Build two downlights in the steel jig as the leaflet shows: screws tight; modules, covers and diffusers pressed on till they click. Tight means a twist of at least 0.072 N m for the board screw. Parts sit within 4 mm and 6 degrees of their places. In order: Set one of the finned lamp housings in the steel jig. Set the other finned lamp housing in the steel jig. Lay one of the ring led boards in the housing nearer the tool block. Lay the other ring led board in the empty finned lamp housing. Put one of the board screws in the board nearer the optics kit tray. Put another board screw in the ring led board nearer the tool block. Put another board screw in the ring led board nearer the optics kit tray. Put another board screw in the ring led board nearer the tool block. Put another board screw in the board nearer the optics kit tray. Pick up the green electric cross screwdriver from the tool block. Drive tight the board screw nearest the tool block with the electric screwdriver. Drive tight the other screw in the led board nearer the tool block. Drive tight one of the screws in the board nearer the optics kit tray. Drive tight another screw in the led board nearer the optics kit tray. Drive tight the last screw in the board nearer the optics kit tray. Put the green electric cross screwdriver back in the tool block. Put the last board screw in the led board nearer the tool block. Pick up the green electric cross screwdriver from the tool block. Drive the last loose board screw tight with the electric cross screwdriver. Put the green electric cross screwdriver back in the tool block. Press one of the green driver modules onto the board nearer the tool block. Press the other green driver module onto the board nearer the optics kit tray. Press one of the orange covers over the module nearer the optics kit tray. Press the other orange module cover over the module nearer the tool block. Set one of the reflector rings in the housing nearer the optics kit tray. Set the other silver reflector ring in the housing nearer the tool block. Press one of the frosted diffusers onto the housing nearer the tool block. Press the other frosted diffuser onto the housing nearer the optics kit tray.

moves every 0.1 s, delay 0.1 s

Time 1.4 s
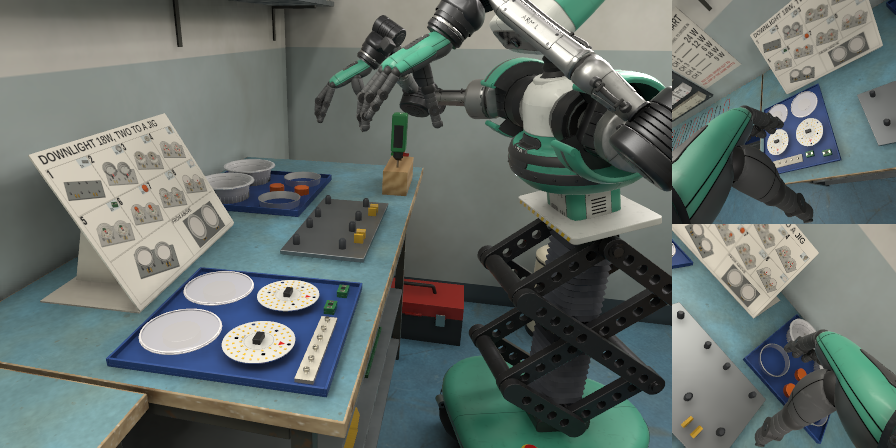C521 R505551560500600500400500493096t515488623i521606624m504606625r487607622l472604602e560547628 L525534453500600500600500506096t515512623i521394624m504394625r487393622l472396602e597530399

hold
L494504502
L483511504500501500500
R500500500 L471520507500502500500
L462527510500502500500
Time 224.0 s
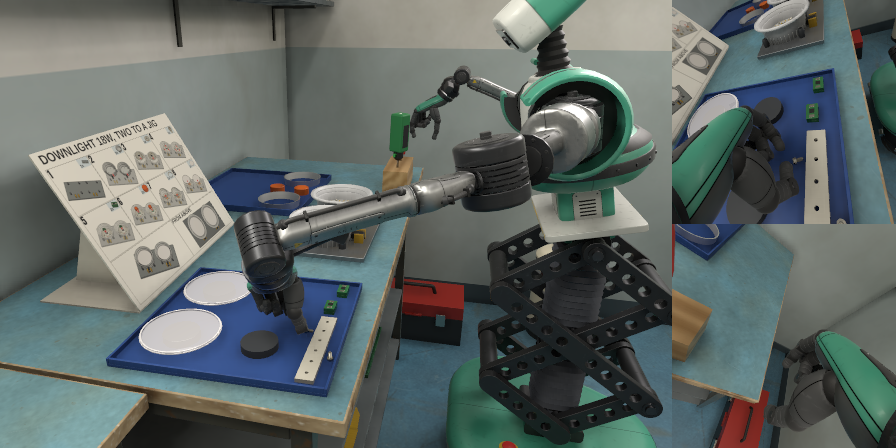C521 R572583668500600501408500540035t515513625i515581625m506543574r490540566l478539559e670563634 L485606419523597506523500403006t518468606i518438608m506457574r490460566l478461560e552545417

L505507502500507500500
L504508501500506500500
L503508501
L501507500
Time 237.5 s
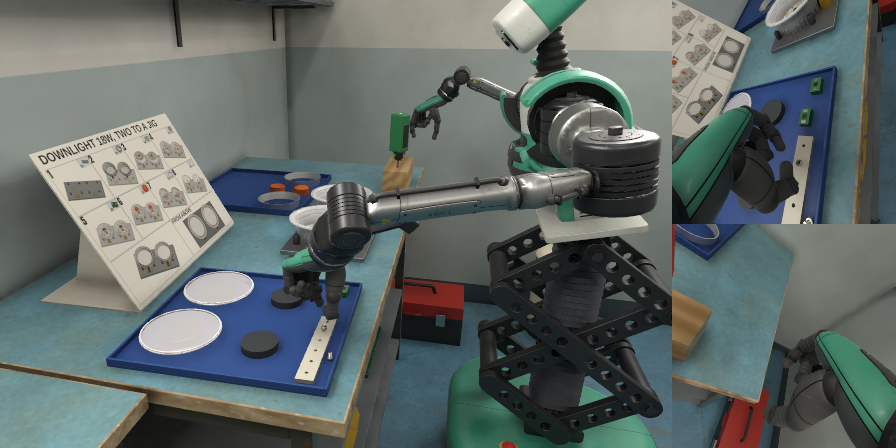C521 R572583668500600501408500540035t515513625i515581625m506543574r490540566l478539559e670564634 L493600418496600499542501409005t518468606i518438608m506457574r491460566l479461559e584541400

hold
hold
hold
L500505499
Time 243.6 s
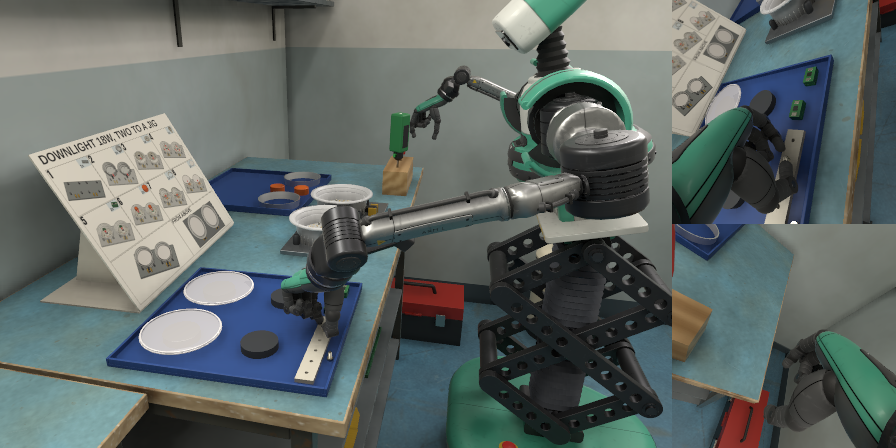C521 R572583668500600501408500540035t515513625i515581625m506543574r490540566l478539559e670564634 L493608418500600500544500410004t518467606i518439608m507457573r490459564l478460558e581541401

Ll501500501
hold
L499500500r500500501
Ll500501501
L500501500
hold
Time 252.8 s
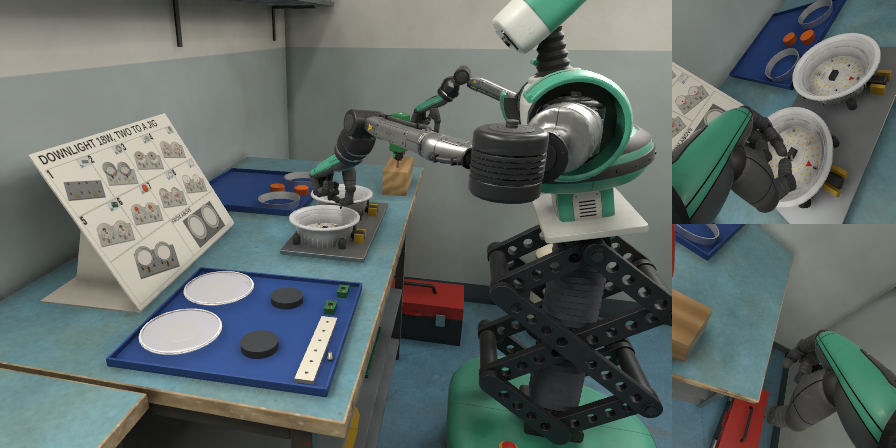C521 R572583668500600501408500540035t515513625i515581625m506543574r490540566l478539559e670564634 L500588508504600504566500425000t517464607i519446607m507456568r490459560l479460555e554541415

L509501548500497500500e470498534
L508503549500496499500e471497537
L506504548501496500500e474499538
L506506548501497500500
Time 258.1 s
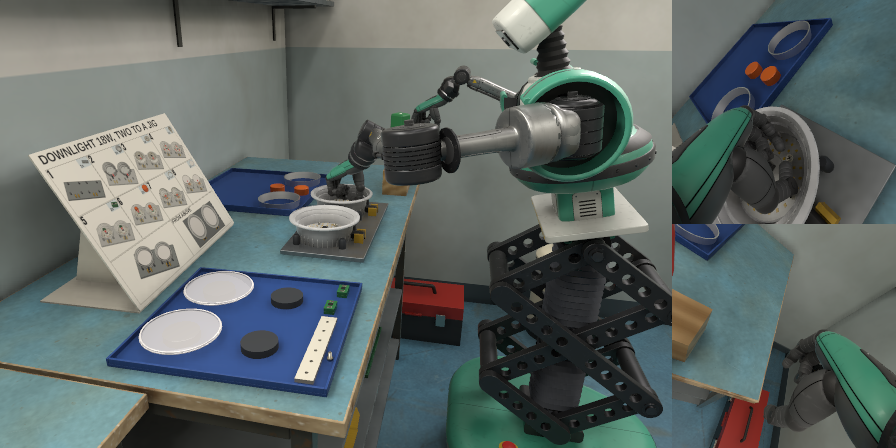C521 R572583668500600501408500540035t515513625i515581625m506543574r490540566l478539559e670564634 L507604561506600507575500434005t517468606i518438608m506457574r490460566l478461559e530548456

L500494500
L499493499
L498492499
L498491499
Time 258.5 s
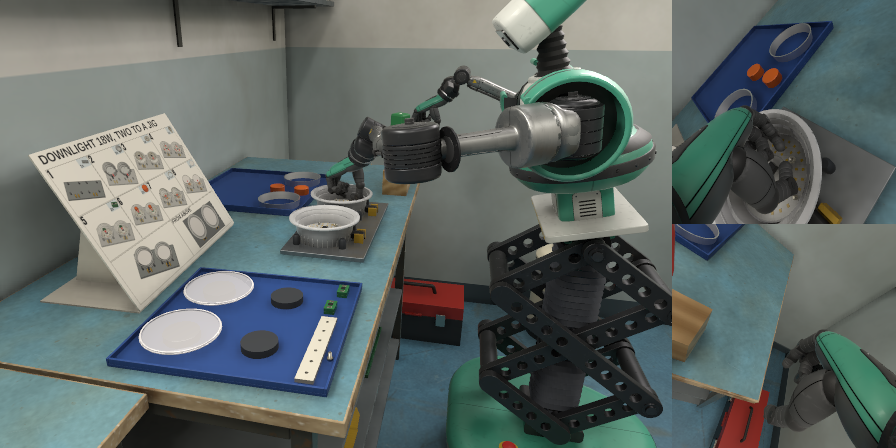C521 R572583668500600501408500540035t515513625i515581625m506543574r490540566l478539559e670564634 L507602561506600507575500434005t517468606i518438608m506457574r490460566l478461559e530547456

L499493499
hold
L500499500
hold
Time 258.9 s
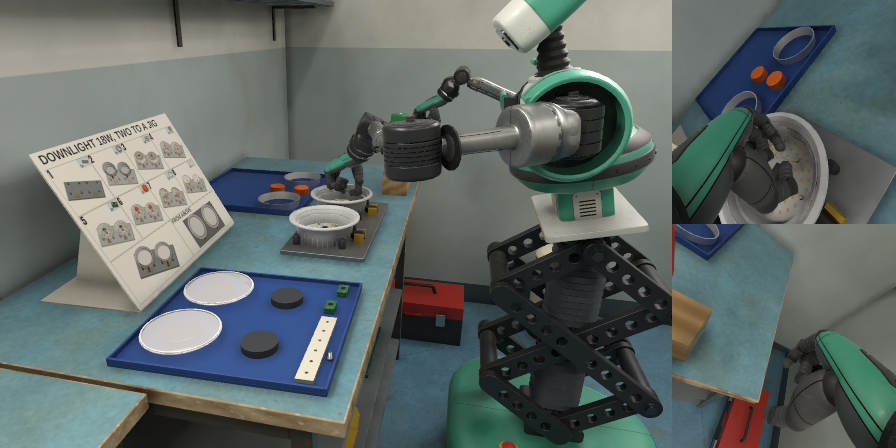C521 R572583668500600501408500540035t515513625i515581625m506543574r490540566l478539559e670564634 L506600561506600507575500434005t517468606i518438608m506457574r490460566l478461559e530546455

hold
L500489494500498500500
L499481485501495500500
L499483470502490501500e507491472
L499491456503485501500e513495460
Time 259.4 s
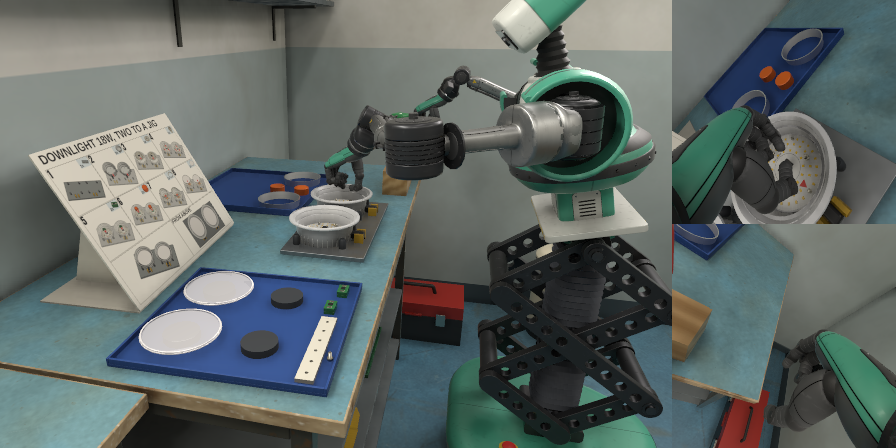C521 R572583668500600500408500540035t515513625i515581625m506543574r490540566l478539559e670564634 L506595557505600508578501438005t517468606i518438608m506457574r490460566l478461559e531545453

L498494447504481501500e518498455
L498496445504480501500e522500455
L498498446504481501500e525500457
L498497446504481501500
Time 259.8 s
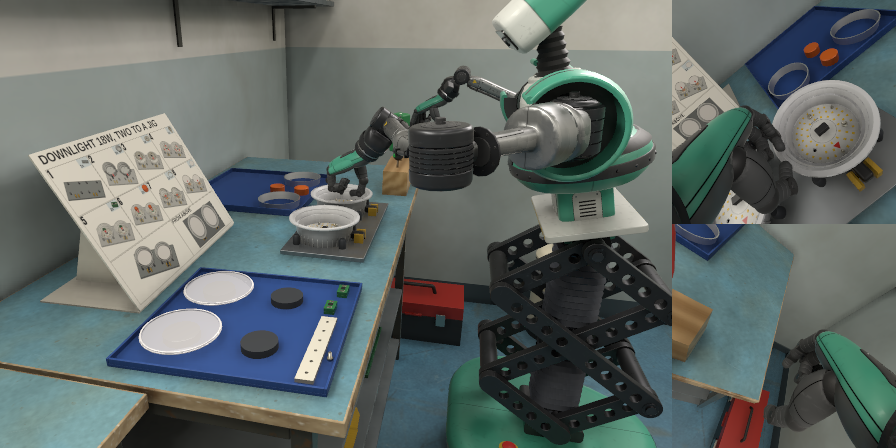C521 R572583668500600501408500540035t515513625i515581625m506543574r490540566l478539559e670564634 L505593538501599514590505458005t517468606i518438608m506457574r490460566l478461559e538544435

L499499445503480501500
L499499446503480501500
L499500446503481501500
L498500446504481501500
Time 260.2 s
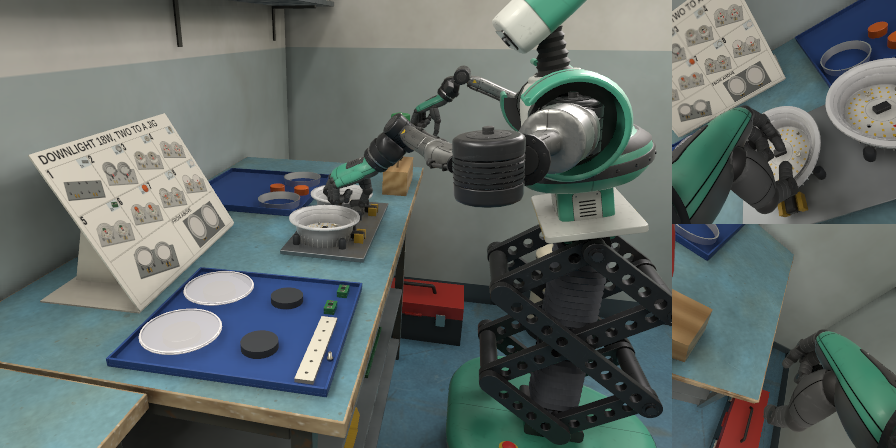C521 R572583668500600500408500540035t515513625i515581625m506543574r490540566l478539559e670564634 L504592513493598520599509488005t517468606i518438608m506457574r490460566l478461559e551544418

L498501446504481501500
L498500446503481501500
L499500446503480501500
L499500446504480501500
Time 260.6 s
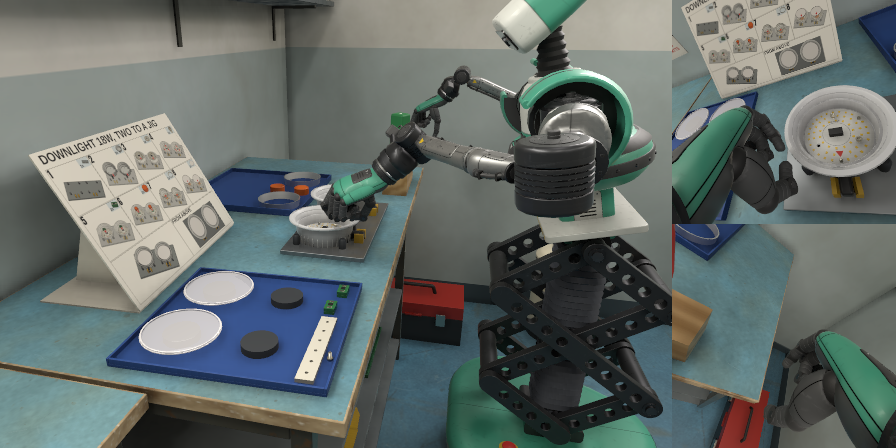C521 R572583668500600501408500540035t515513625i515581625m506543574r490540566l478539559e670564634 L503592490485596523598511517005t517468606i518438608m506457574r490460566l478461559e568543406

L499500447504481501500
L498500447504481501500e538496488
L498501447503481501500
L499501447503481501500
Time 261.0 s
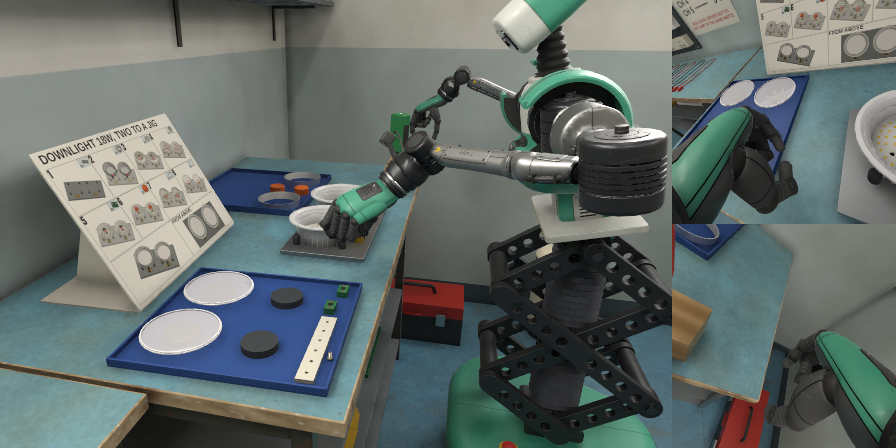C521 R572583668500600501408500540035t515513625i515581625m506543574r490540566l478539559e670564634 L502592468477594524589510544005t517468606i518438608m506457574r490460566l478461559e586540400

L499503447504480501500
L499503447504480501500
L498504447504481501500e523499500
L498505447503481501500e520502500
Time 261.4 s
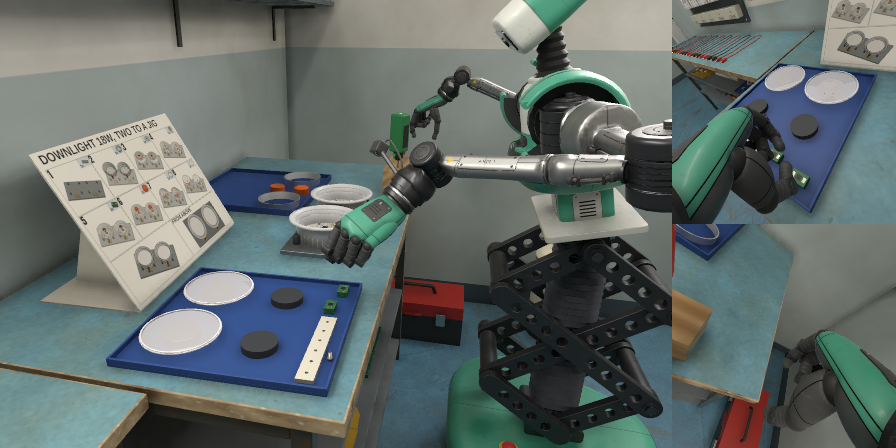C521 R572583668500600501408500540035t515513625i515581625m506543574r490540566l478539559e670564634 L502593445469593522573508568005t517468606i518438608m506457574r490460566l478461559e599538398

L499505448503480501500
L499505448504480501500
L499505448504481502500
L498506448503481502500
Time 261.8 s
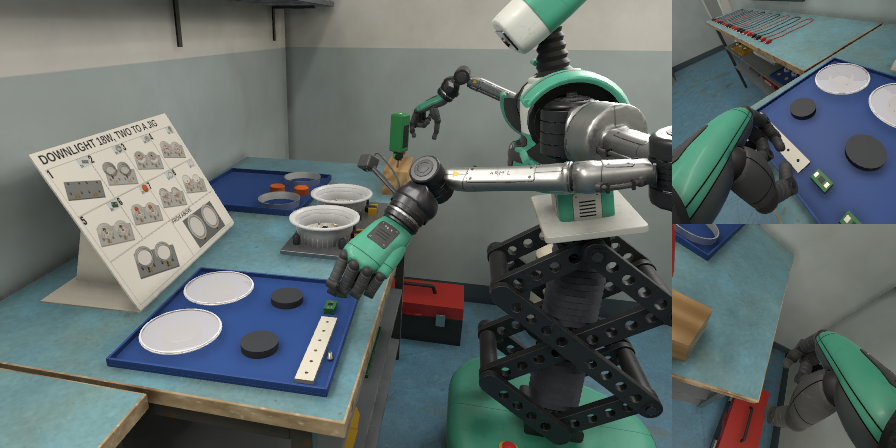C521 R572583668500600501408500540035t515513625i515581625m506543574r490540566l478539559e670564634 L501595423462591518551504586005t517468606i518438608m506457574r490460566l478461559e607538398

L499510449503481501500
L499514454503483501500
L499519468502488501500e497503499
L499522483501493500500e493505499
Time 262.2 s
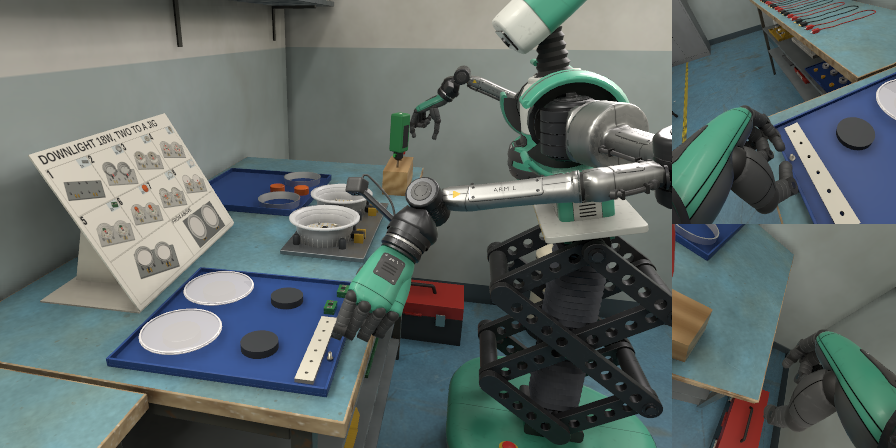C521 R572583668500600501408500540035t515513625i515581625m506543574r490540566l478539559e670564634 L500599405457589513530501595005t517468606i518438608m506457574r490460566l478461559e608538398

L500515493500497500500
hold
hold
hold
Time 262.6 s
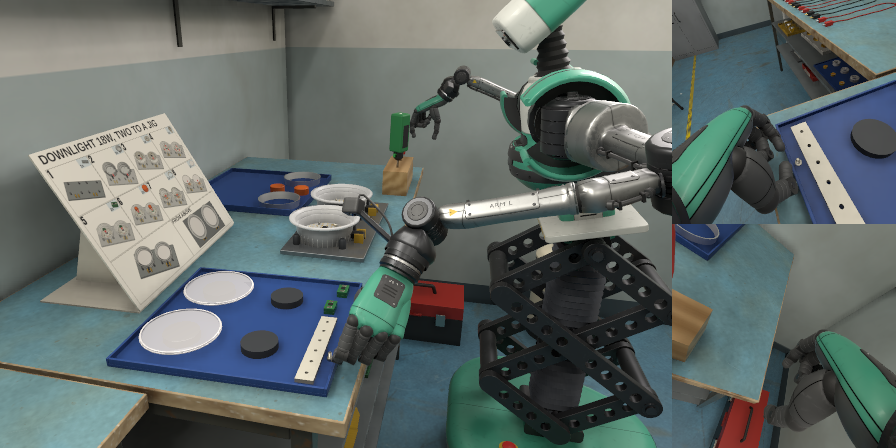C521 R572583668500600501408500540035t515513625i515581625m506543574r490540566l478539559e670563634 L500606400456589511524500597005t517468606i518438608m506457574r490460566l478461559e606539398

L494501502499499497500
L489503504499499495500t500499500i500501500
L489506504499499495500
L493509502499499496500
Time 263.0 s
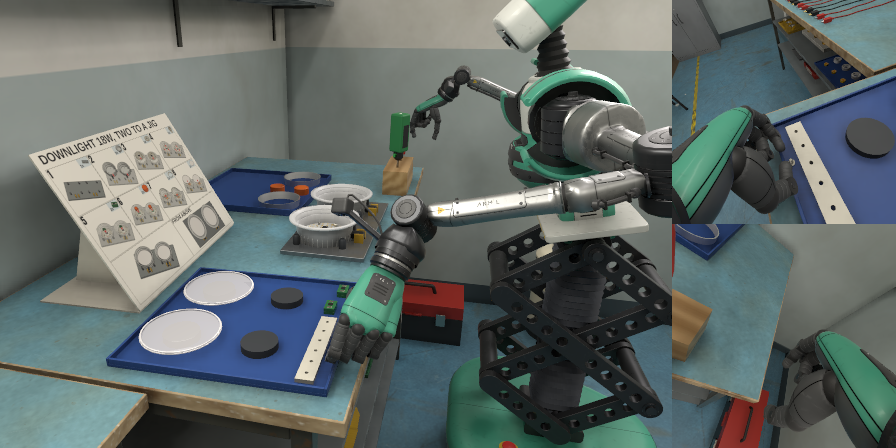C521 R572583668500600501408500540035t515513625i515581625m506543574r490540566l478539559e670563634 L497606401460591510523500597005t517467606i518438608m506457574r490460566l478461559e602539398

L497509501
L499507501
L500504500
hold
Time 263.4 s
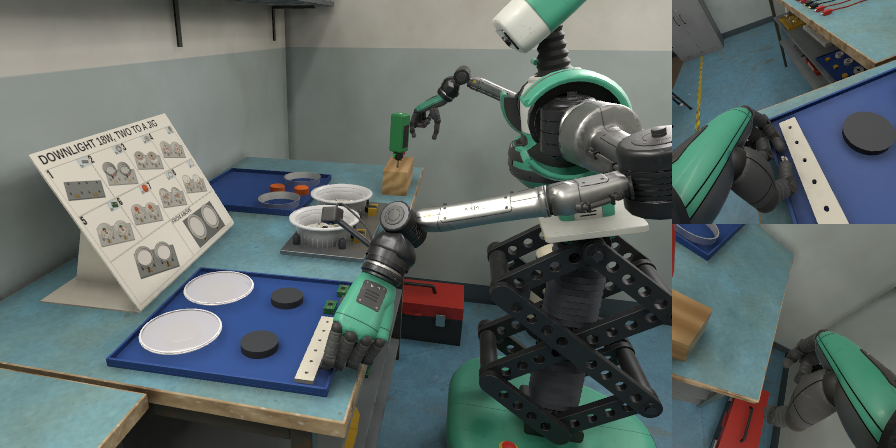C521 R572583668500600501408500540035t515513625i515581625m506543574r490540566l478539559e670563634 L496610401462592509523500597004t517467606i518439608m506457574r490460566l478461559e598540398

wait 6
Lt500496500i500506500
Li501506500
hold
Li501506499
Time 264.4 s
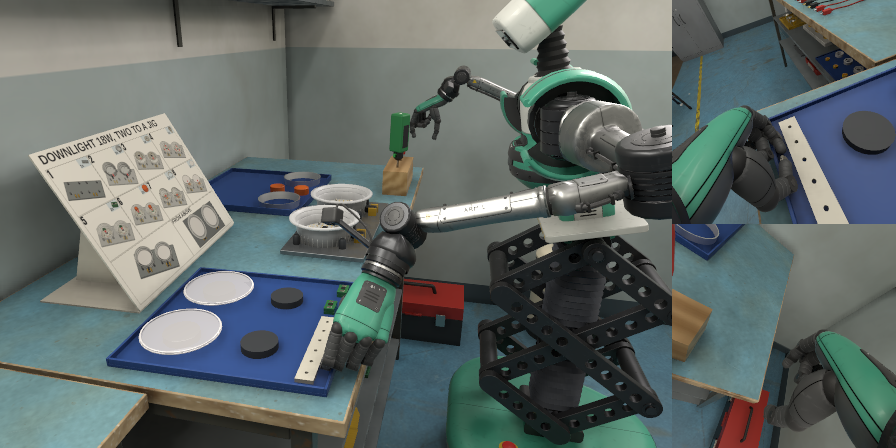C521 R572583668500600501408500540035t515513625i515581625m506543574r490540566l478539559e670563634 L496610401462592509523500597002t518465606i518441609m506457574r490460566l478461559e598540398

Lt500503500i500501499
Lt500500499i500503498m500500499r500500499l501500499
Lt500499498m500500497r500500497l501500498
Li500503499
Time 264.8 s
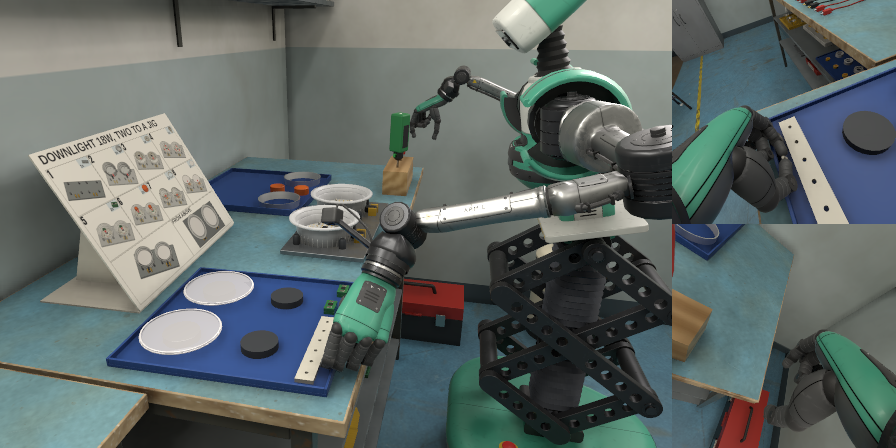C521 R572583668500600501408500540035t515513625i515581625m506543574r490540566l478539559e670563634 L496610401462592509522500597000t518465607i519445608m506457574r490460565l479461559e598540398

L500500500t500498499m500500497r500500497l500500497
Lm500500497r500499498
Ll500499498
Lr500499499
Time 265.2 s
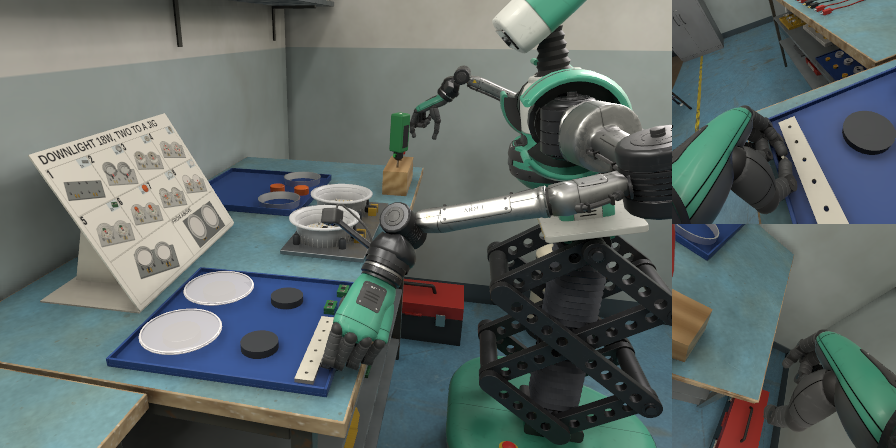C521 R572583668500600501408500540035t515513625i515581625m506543574r490540566l478539559e670563634 L496610401462592509523500597000t518465606i519446608m506456570r490459562l479461556e598540398

L500499500
L500497500
L500496500
L500495500
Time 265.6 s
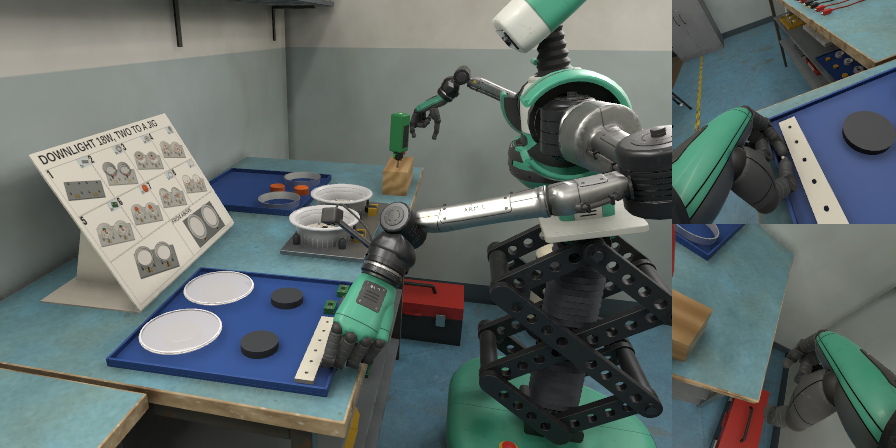C521 R572583668500600501408500540035t515513625i515581625m506543574r490540566l478539559e670563634 L496610401462592509523500597000t518465606i519446608m506456569r490459561l479460555e598540398

L500494500
L500494500
hold
hold
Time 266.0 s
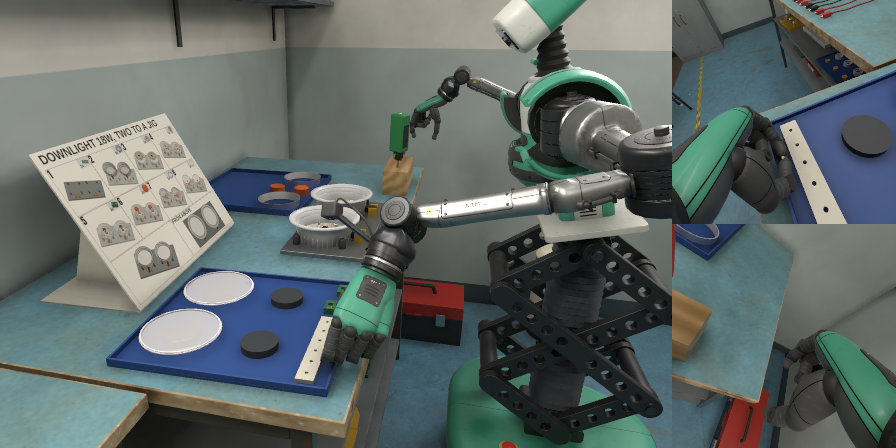C521 R572583668500600501408500540035t515513625i515581625m506543574r490540566l478539559e670563634 L496608401462592509523500597000t518465606i519446608m506456569r490459561l479460555e598540398

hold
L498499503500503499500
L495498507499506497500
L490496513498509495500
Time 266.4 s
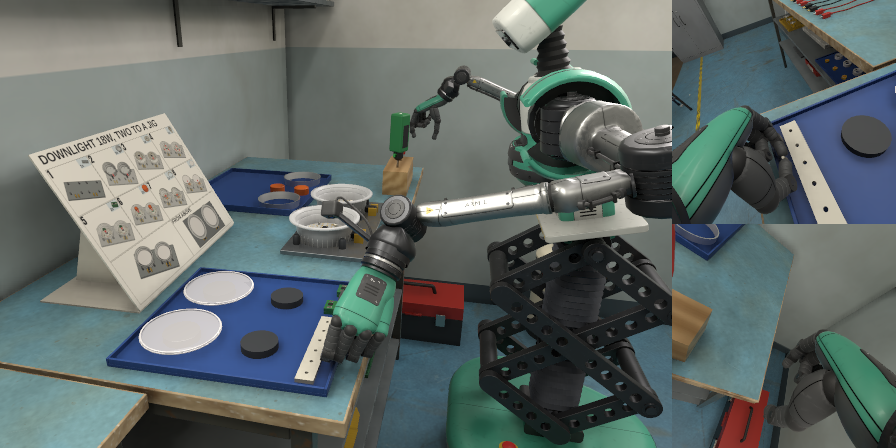C521 R572583668500600501408500540035t515513625i515581625m506543574r490540566l478539559e670563634 L496607401462592509523500597000t518465606i519446608m506456569r490459561l479460555e598540398

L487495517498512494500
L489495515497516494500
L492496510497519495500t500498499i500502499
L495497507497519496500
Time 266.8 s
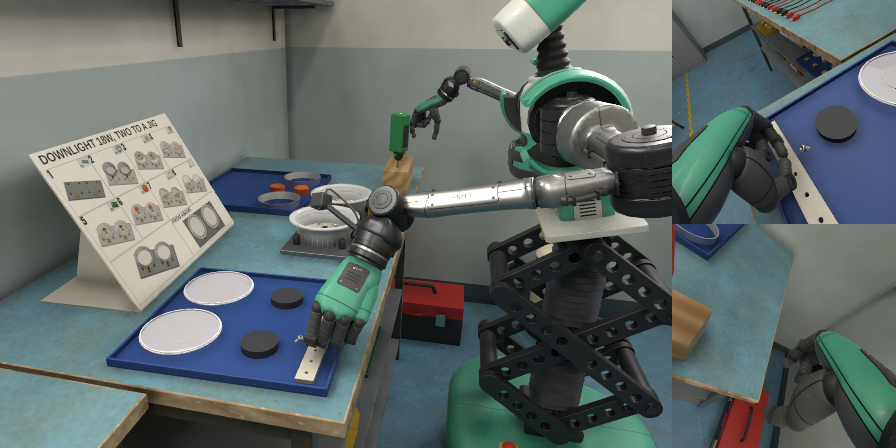C521 R572583668500600501408500540035t515513625i515581625m506543574r490540566l478539559e670563634 L492606407471595511537500593000t518464606i519448607m506457569r490459561l479460555e594540398

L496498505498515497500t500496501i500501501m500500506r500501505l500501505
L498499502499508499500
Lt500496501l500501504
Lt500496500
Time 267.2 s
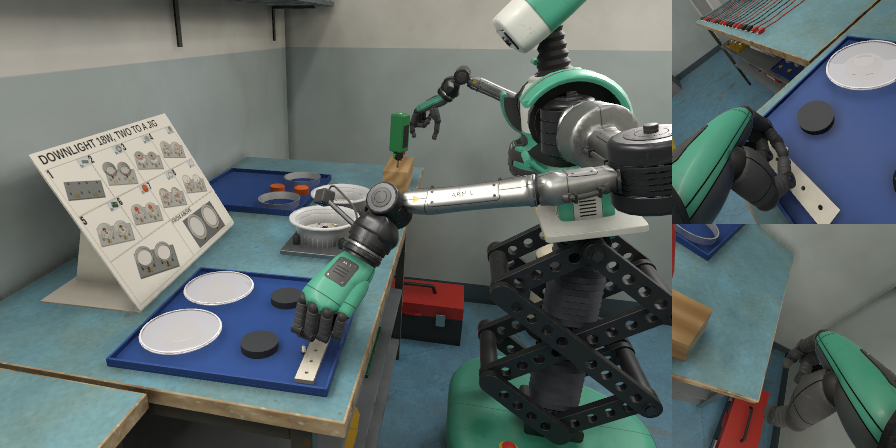C521 R572583668500600501408500540035t515513625i515581625m506543574r490540566l478539559e670563634 L490605410479597514559501581000t518461606i519448608m507457573r490460565l479461559e594539398

L500499500500500500500t500499499i500503498
L500496499500503500500t500501499i500501499
L499491499500506500500t500504499i500497499
L498491498500511500500t500506500i499492500
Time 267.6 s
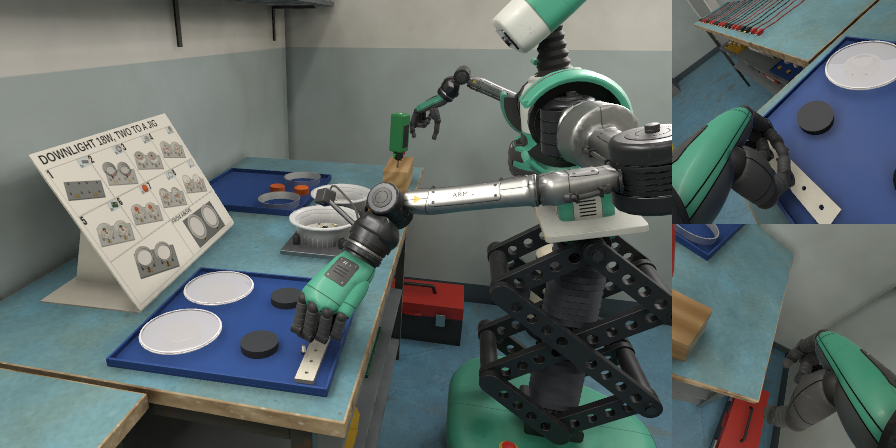C521 R572583668500600501408500540035t515513625i515581625m506543574r490540566l478539559e670563634 L490605410479597514560502580000t517460606i519448608m507457574r490460566l479461560e595539398

L498495498501516500500i499492500
L498500497501518500500
L497501496500519500500
L497501496500519500500t500501500
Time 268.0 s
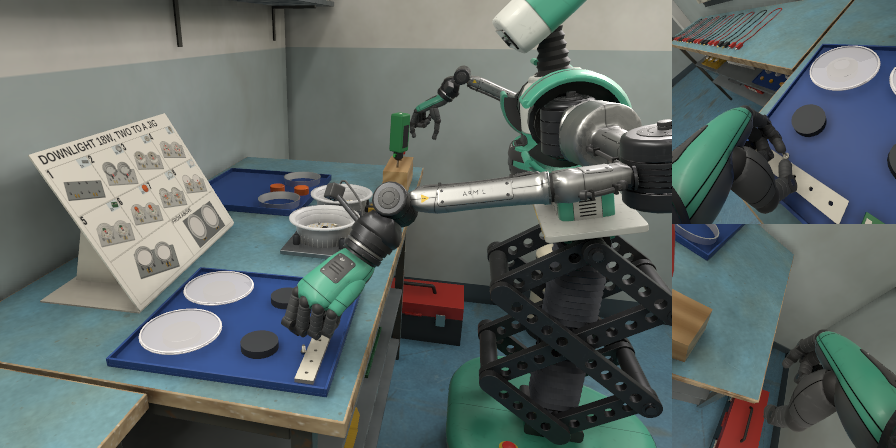C521 R572583668500600501408500540035t515513625i515581625m506543574r490540566l478539559e670563634 L489602409483597518575501566002t517466606i518440608m506457574r490460566l479461560e598538398

L497500497501519500500
L497500497501519500500
L497500497500520500500
L498501497500520500500
